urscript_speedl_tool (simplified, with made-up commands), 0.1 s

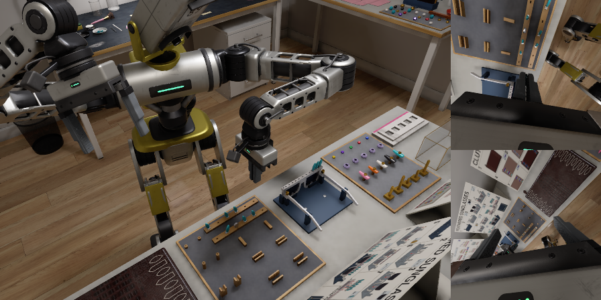R -218 366 458, 31 90 -32, -94 34 6, 110. L 47 653 625, 0 100 0, -57 0 82, 4. Base. Camera 799, -3 66 75, 100 5 0

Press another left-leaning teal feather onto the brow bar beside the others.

right: speedl(in_tool([0.000, 0.000, 0.000, 0.00, 0.00, 0.00]), a=5)
right: rq_move(0)
left: speedl(in_tool([-0.266, -0.042, 0.002, 0.00, 0.00, 0.00]), a=5)
left: rq_move(254)
set_base([0.000, 0.000, 0.00])
